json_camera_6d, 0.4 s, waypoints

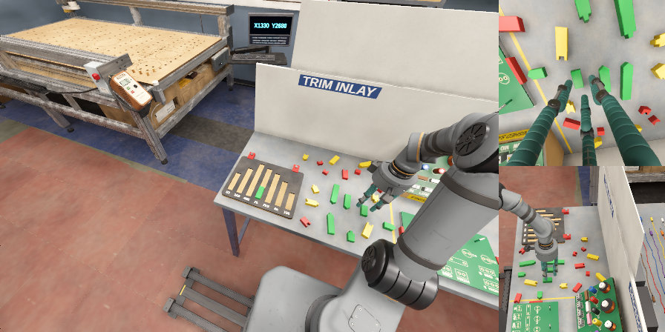R 446 142 711, -2 64 77, -99 9 -10, 40. Base. Camera 680, 0 -64 -77
{"arm": {"position": [0.446, 0.142, 0.711], "rotation": [0.127, 0.763, -0.634, -0.992, 0.085, -0.097], "gripper": 0.040}, "base": [0.000, 0.000, 0.000]}

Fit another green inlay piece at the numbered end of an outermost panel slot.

{"arm": {"position": [0.455, 0.146, 0.714], "rotation": [0.126, 0.763, -0.634, -0.992, 0.089, -0.090], "gripper": 0.040}, "base": [0.000, 0.000, 0.000]}
